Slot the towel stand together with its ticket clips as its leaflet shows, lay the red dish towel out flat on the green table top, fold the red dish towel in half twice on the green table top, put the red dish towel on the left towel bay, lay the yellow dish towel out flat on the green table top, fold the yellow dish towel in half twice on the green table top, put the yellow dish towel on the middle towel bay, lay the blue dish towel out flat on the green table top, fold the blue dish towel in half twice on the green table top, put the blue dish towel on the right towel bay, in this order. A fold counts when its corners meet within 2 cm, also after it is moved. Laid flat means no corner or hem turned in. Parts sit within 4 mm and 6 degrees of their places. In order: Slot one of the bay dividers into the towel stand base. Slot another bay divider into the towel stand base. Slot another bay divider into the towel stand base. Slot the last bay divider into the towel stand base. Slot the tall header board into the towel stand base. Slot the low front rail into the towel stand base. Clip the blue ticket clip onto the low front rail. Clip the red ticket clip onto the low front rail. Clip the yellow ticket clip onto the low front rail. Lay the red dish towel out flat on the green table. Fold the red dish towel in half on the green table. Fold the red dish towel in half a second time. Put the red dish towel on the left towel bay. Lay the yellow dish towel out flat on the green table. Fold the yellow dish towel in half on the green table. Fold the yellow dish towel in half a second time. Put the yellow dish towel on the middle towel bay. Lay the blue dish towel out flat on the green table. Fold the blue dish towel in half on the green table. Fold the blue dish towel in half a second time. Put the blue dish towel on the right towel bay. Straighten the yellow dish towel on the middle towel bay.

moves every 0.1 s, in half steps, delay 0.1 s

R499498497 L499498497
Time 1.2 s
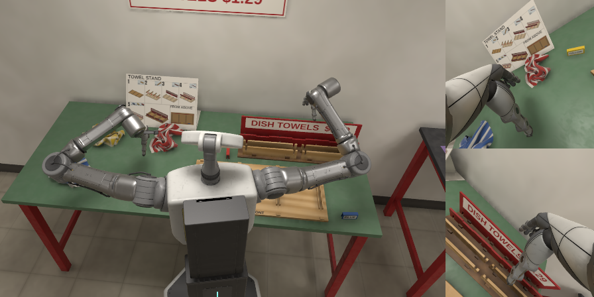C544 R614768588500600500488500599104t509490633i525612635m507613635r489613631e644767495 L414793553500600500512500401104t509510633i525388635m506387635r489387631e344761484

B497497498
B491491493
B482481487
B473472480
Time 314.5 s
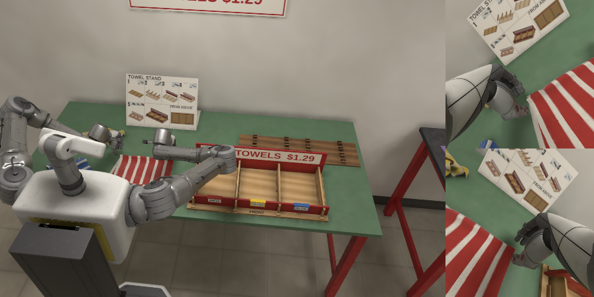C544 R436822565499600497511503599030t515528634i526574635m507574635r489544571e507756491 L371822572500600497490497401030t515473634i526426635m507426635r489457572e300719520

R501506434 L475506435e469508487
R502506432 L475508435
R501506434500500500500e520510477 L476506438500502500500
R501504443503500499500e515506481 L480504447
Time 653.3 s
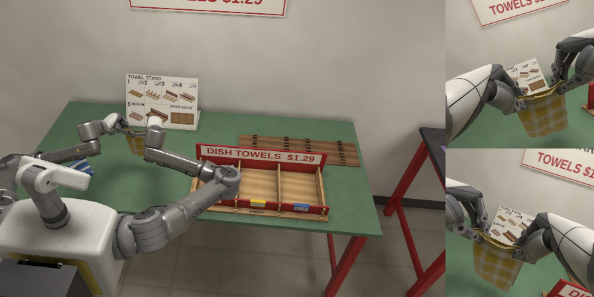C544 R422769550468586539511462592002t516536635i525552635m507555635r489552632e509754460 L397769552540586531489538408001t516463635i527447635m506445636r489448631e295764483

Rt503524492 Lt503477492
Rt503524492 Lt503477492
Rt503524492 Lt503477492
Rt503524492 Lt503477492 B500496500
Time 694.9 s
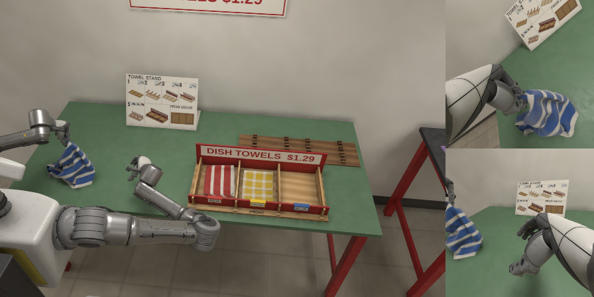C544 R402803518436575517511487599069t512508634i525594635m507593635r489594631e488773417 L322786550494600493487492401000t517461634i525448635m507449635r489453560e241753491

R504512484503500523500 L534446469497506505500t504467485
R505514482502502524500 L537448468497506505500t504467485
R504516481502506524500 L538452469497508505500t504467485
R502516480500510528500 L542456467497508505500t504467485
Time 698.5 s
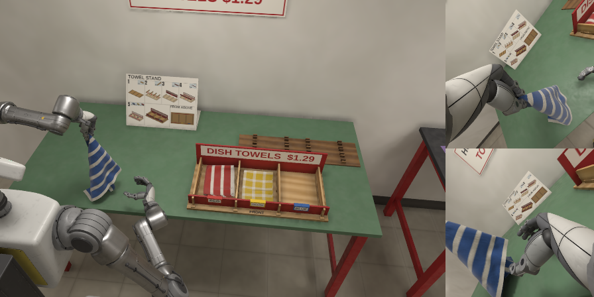C544 R402816507409509541541500591069t512508634i525594635m507593635r489594631e459808378 L363753524479598492471486405000t517461634i525448635m507449635r489453560e277710506

Lt504467485
Lt504467485
Lt504467485
Lt504467485
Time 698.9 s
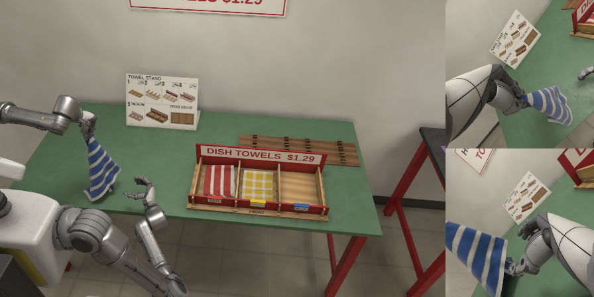C544 R402816507409509541541500591069t512508634i525594635m507593635r489594631e459808378 L363753524479598492471486405000t517461634i525448635m507449635r489453560e277710506

Lt504467485
Lt504467485
Lt504467485
Lt504467485
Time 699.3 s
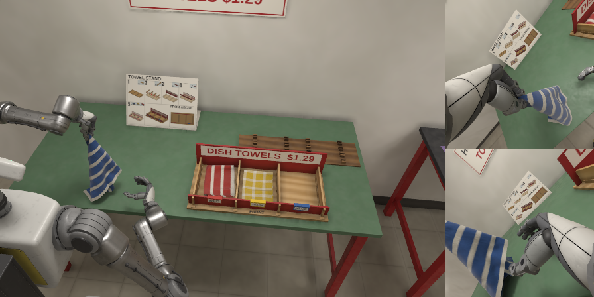C544 R402816507409509541541500591069t512508634i525594635m507593635r489594631e459808378 L363753524479598492471486405000t517461634i525448635m507449635r489453560e277710506

Lt504467485
Lt504467485
Lt504467485
Lt504467485
Lt504467485
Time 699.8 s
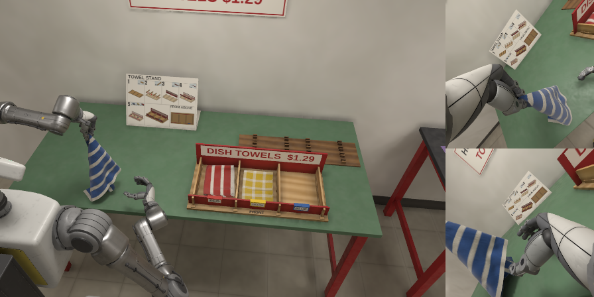C544 R402816507409509541541500591069t512508634i525594635m507593635r489594631e459808378 L363753524479598492471486405000t517461634i525448635m507449635r489453560e277710506

Lt504467485
Lt504467485
Lt504467485
Lt504467485
Lt504467485
L497498498500502500500t504467485
L497496498500504500500t504467485
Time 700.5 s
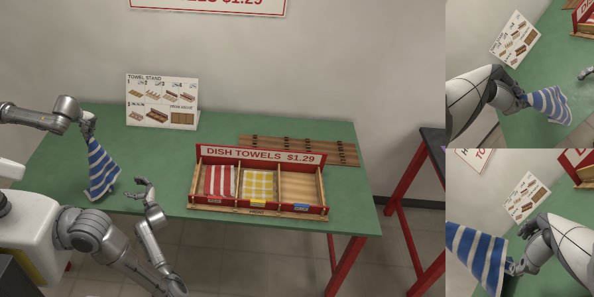C544 R402816507409509541541500591069t512508634i525594635m507593635r489594631e459808378 L363753524479598492471486405000t517461634i525448635m507449635r489453560e277710506

L497496498500508500500t504467485
L497498501500512500500t504467485
L497498501500516500500t504467485
L497498501500518500500t504467485
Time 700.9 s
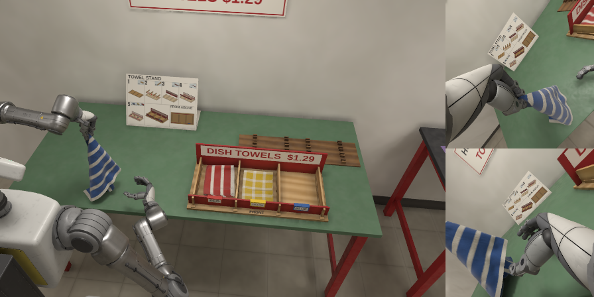C544 R402816507409509541541500591069t512508634i525594635m507593635r489594631e459808378 L363753524478597493466486407000t517461634i525448635m507449635r489453560e276710506

L497496501500520500500t504467485
L497496501501520498500t504467485
L497496501501522498500t504467485
L497496501500522500500t504467485
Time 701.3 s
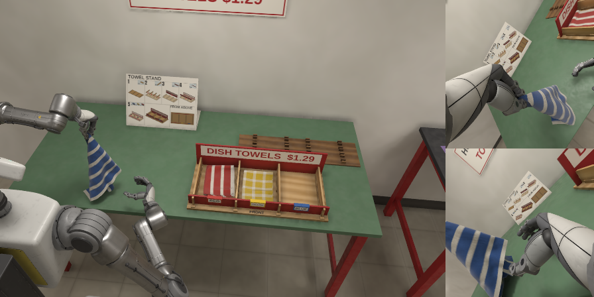C544 R402816507409509541541500591069t512508634i525594635m507593635r489594631e459808378 L363753525478597497453486413000t517461634i525448635m507449635r489453560e273711506

L497496501500522500500t504467485
L497498501500522500500t504467485
L496498502498522499500t504467485
L496496502498522499500t504467485
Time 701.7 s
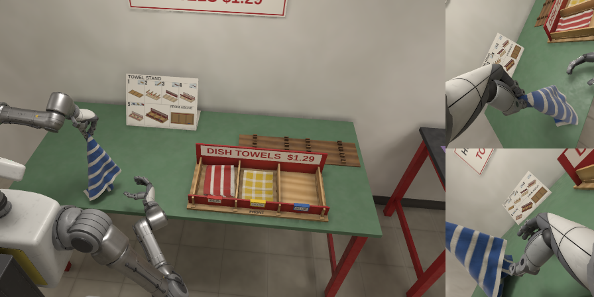C544 R402816507409509541541500591069t512508634i525594635m507593635r489594631e459808378 L363753526477597501439486422000t517461634i525448635m507449635r489453560e270712505

L496496502501522498500t504467485
L496496500501522498500t504467485
L496496500500522500500t504467485
L497498501500522500500t504467485
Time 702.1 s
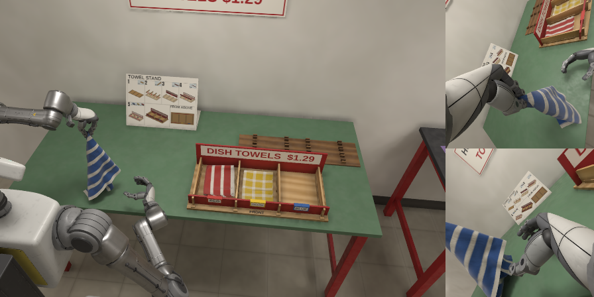C544 R402816507409509541541500591069t512508634i525594635m507593635r489594631e459808378 L363752527478597504427486433000t517461634i525448635m507449635r489453560e267714505

L497498501500522500500t504467485
L497496501498522499500t504467485
L496496502498522499500t504467485
L496496502500522500500t504467485e492498498
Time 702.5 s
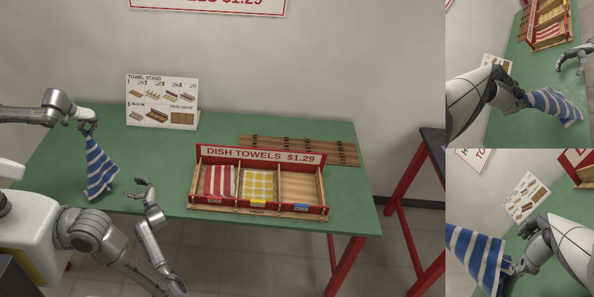C544 R402816507409509541541500591069t512508634i525594635m507593635r489594631e459808378 L363752527479597507417486446000t517461634i525448635m507449635r489453560e265715504

L497498501500522500500t504467485
L497496501501522498500t504467485
L497496501501522498500t504467485
L496496502500522500500t504467485
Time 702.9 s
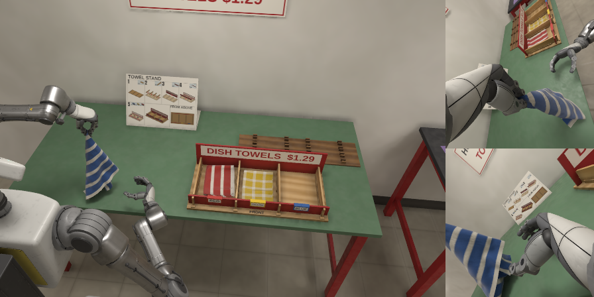C544 R402816507409509541541500591069t512508634i525594635m507593635r489594631e459808378 L363752528480597511409486461000t517461634i525448635m507449635r489453560e263715504

L496496502500522500500t504467485
L497498501500520500500t504467485
L497498501500520500500t504467485
L497498501498520499500t504467485
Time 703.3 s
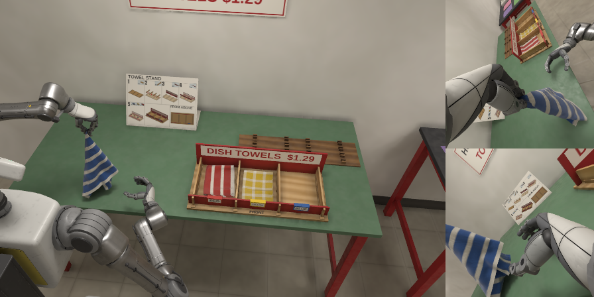C544 R402816507409509541541500591069t512508634i525594635m507593635r489594631e459808378 L363751529482597514404486476000t517461634i525448635m507449635r489453560e262715504

L497496501498516499500t504467485
L496496500500514500500t504467485
L497496498500510500500t504467485
L498498499500506500500t504467485
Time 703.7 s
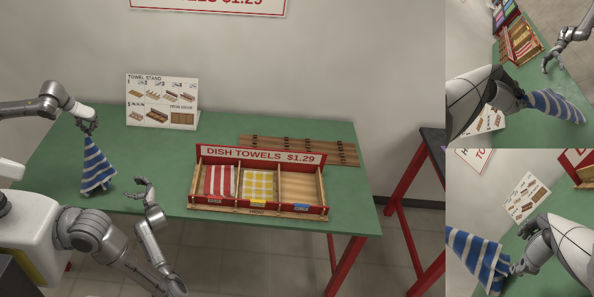C544 R402816507409509541541500591069t512508634i525594635m507593635r489594631e459808378 L362751530484598516402486489000t517461634i525448635m507449635r489453560e261716504

Lt504467485
Lt504467485
Lt504467485
Lt504467485
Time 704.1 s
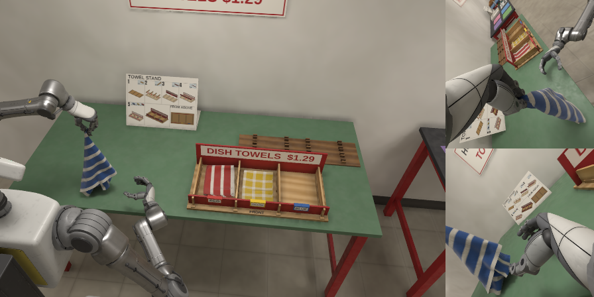C544 R402816507409509541541500591069t512508634i525594635m507593635r489594631e459808378 L363751530485598516401486491000t517461634i525448635m507449635r489453560e262716504

Lt504467485
Lt504467485
Lt504467485
R498498499t500503500i500498500m500498500r500498500 Lt504467485
R497494505498496499500t500502500i500499500m499500500r500495500 Lt504467485
R496490511499492497500t500506500i500496500m500498500 Lt504467485
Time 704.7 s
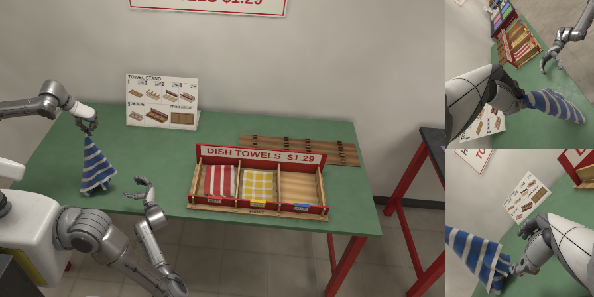C544 R402815507409509541541500591069t512508634i525593635m507593635r489594631e459808378 L363751530485598516401486491000t517461634i525448635m507449635r489453560e262716504

R497486521499484495500t500502500i500498500r500499500 Lt504467485
R494480531498478492500t500502500m500499500r500499500 Lt504467485
R494476538497472489500t500508500i500495500m500497500 Lt504467485
R495474541496470486500t500501500i500498500m500499500 Lt504467485
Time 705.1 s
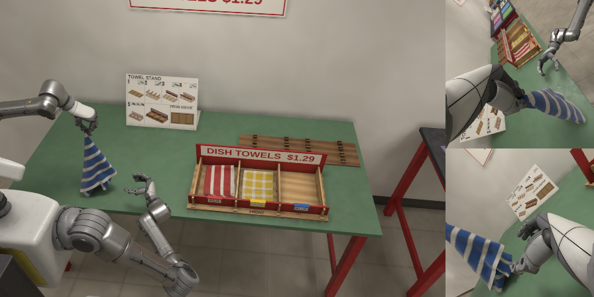C544 R401813511406512531531500595063t512512634i525590635m507591635r489590631e470801389 L362751530485598516401486491000t517461634i525448635m507449635r489453560e262716504

R493474540495470488500t500503500i500498500m500499500 Lt504467485
R490476538495472488500t499497500i500501500m500499500 Lt504467485
R486480533493474489500 Lt504467485
R481484529492478491500 Lt504467485
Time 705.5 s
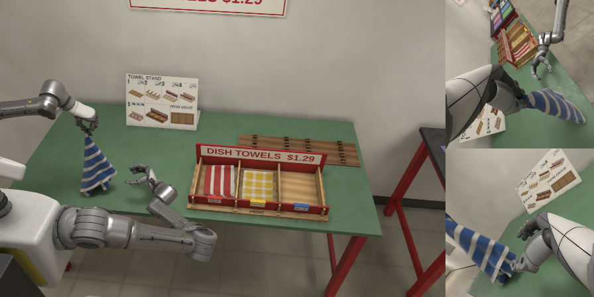C544 R399809519403521510510501599058t513515634i525588635m507590635r489589631e486778414 L363751530485597516401486491000t517461634i525448635m507449635r489453560e261716504

R478486527489480491500 Lt504467485
R474488525489480491500 Lt504467485
R474490522491482492500 Lt504467485
R473492519490482494500 Lt504467485
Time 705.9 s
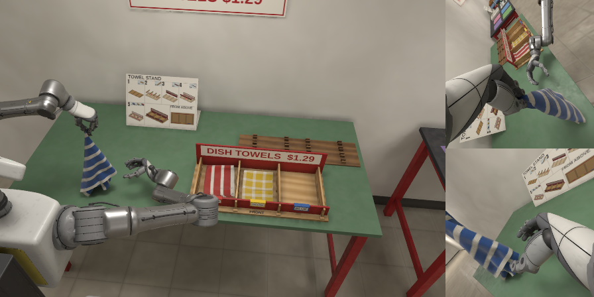C544 R394807524404526493495508600059t513513634i525588635m507589635r489589631e488758435 L363751530485598516401486491000t517461634i525448635m507449635r489453560e261716504

R476494514491486495500 Lt504467485
R476496509496490495500 Lt504467485
R478500501 Lt504467485
R480500498 Lt504467485
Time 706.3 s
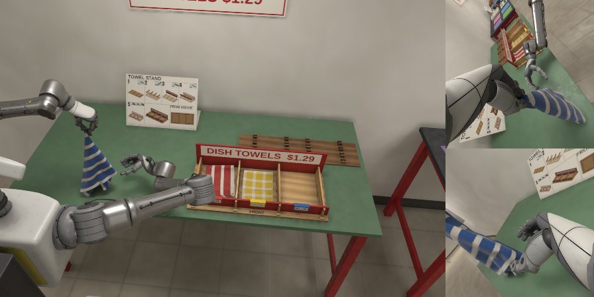C544 R390806527406529481485514598059t513513634i525588635m507589635r489589631e484749447 L363751530485598516401486491000t517461634i525448635m507449635r489453560e261716504

R481502494 Lt504467485
R481502494 Lt504467485
R480504495 L497498498t504467485
R480504495 Lt504467485
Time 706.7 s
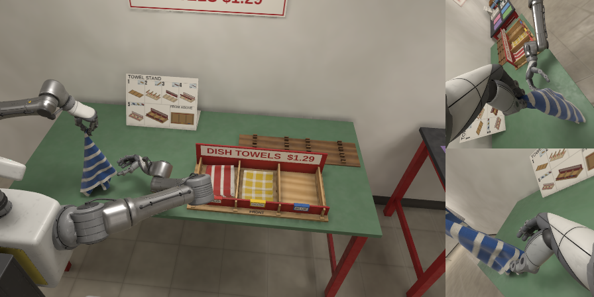C544 R386807527406529481484514598059t513513634i525588635m507589635r489589631e483751448 L363751530485598516401486491000t517461634i525448635m507449635r489453560e261716504

R481504494 Lt504467485
R482502495 Lt504467485
R482502495 Lt504467485
R481504494 Lt504467485
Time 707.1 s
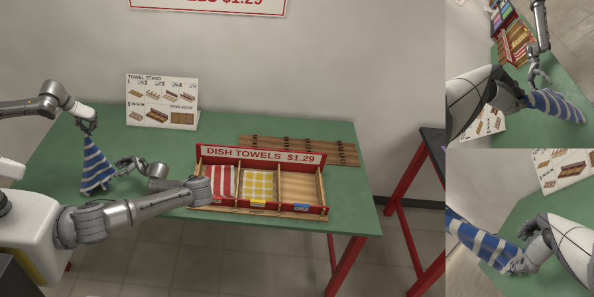C544 R382808526406529481484514598059t513513634i525588635m507589635r489589631e482754448 L362751530485598516401486491000t517461634i525448635m507449635r489453560e261716504

R480504495 Lt504467485
R481504496 Lt504467485
R482504495 Lt504467485
R484502496 Lt504467485
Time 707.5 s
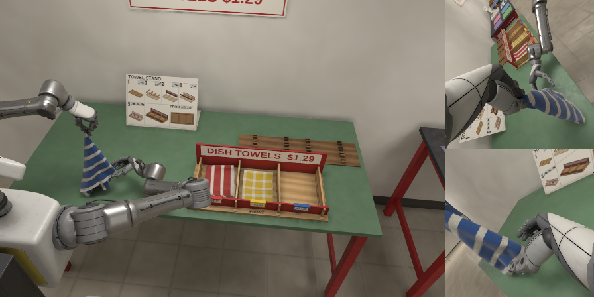C544 R379809526406529481484514598059t513513634i525588635m507589635r489589631e481757448 L362751530485598516401486491000t517461634i525448635m507449635r489453560e261716504

R489500496 Lt504467485
R493500496 Lt504467485
R495500497 Lt504467485
Lt504467485
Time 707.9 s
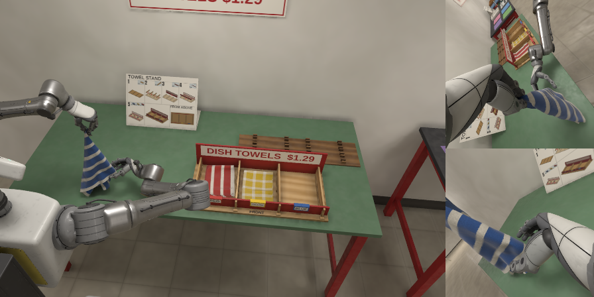C544 R376810525406529481484514598059t513513634i525588635m507589635r489589631e480759448 L362751530485598516401486491000t517461634i525448635m507449635r489453560e261716504

Lt504467485
Lt504467485
Rt500502500i500498500m500498500r500498500 Lt504467485
Rt501505500i500495500m500495500r500495500 Lt504467485
Rm500495500 Lt504467485
Rt501504500i500495500m500495500r500495500 Lt504467485
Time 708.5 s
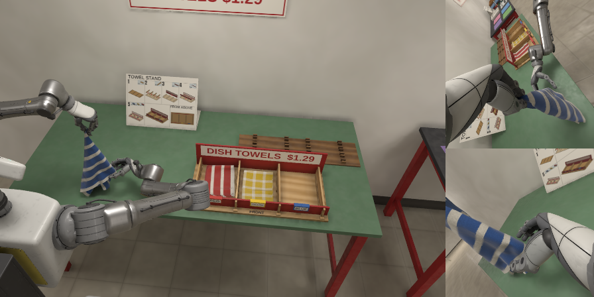C544 R376810525406529481484514598056t513515634i525586635m507587635r489587631e480759448 L362751530485598516401486491000t517461634i525448635m507449635r489453560e261716504

Rt501504500i500495500m500495500r500495500 Lt504467485
Ri500495500m500495500r500495500 Lt504467485
Rt501503500i500495500m500495500r500495500 Lt504467485
Rt501503500i500495500m500495500r500495500 Lt504467485
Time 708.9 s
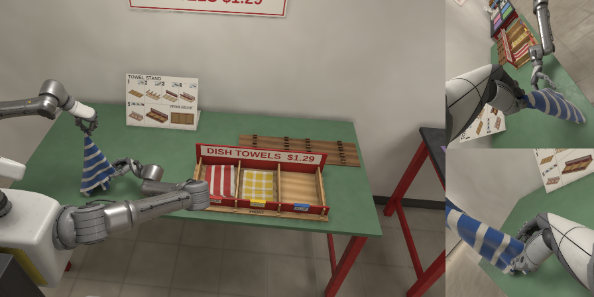C544 R376810525406529481484514598044t514520634i525580635m507581635r489581631e480759448 L362751530485598516401486491000t517461634i525448635m507449635r489453560e261716504

Rt501503500i500495500m500495500r500495500 Lt504467485
Rt501504500i500495500m500495500r500495500 Lt504467485
Ri500496500m500495500r500495500 Lt504467485
Rt501504500i500495500m500495500r500495500 Lt504467485
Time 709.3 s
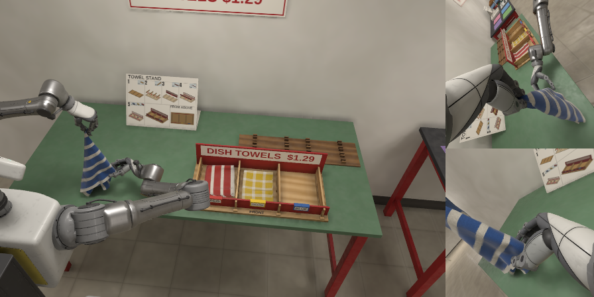C544 R376810525406529481484514598035t514524634i525574635m507574635r489575631e480759448 L362751530485598516401486491000t517461634i525448635m507449635r489453560e261716504

Rt501504500i500495500m500495500r500495500 Lt504467485
Ri500495500m500495500r500495500 Lt504467485
Rt501504500i500495500m500495500r500495500 Lt504467485
Ri500495500m500495500r500495500 Lt504467485
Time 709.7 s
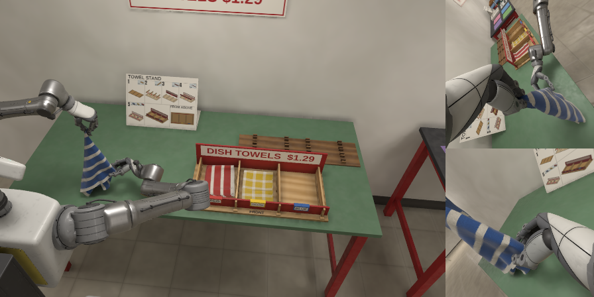C544 R376810525406529481484514598024t515528634i525568635m507568635r489569631e480759448 L362751530485598516401486491000t517461634i525448635m507449635r489453560e261716504

Rt501504500i500495500m500495500r500495500 Lt504467485
Rt501504500i500495500m500495500r500495500 Lt504467485
Ri500495500m500495500r500495500 Lt504467485
Rt501504501i500495500m500494500r500495500 Lt504467485
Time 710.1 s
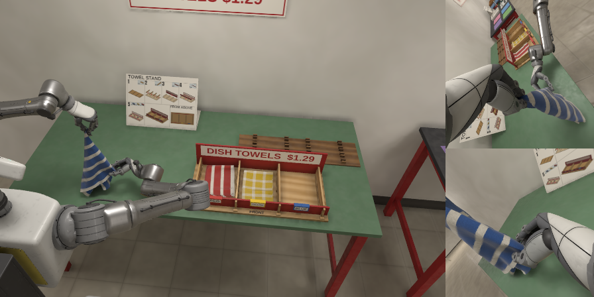C544 R376810525406529481484514598014t516532634i525562635m507562636r489562631e480759448 L362751530485598516401486491000t517461634i525448635m507449635r489453560e261716504

Rt501504501i500495500m500494500r500495500 Lt504467485
Rt501504501i500494500m500494500r500495500 Lt504467485
Rt501506500i500494500m500494500r500495500 Lt504467485
Rt501507500i500494499r500495500 Lt504467485
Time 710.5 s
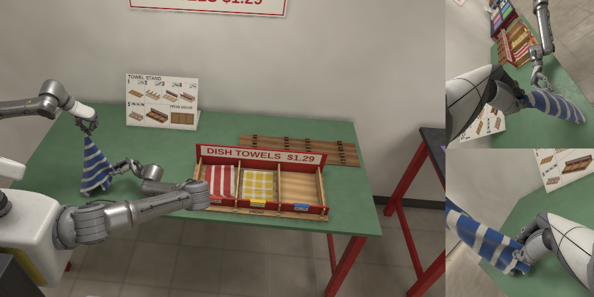C544 R376810525406529481484514598003t516537635i525556636m507555636r489556631e480759448 L362751530485598516401486491000t517461634i525448635m507449635r489453560e261716504

Rt501508499 Lt504467485
Rt501505499i499499500 Lt504467485
Rt502517494i497492497m499494496 Lt504467485
Rt503528489i495485494m499490495 Lt504467485
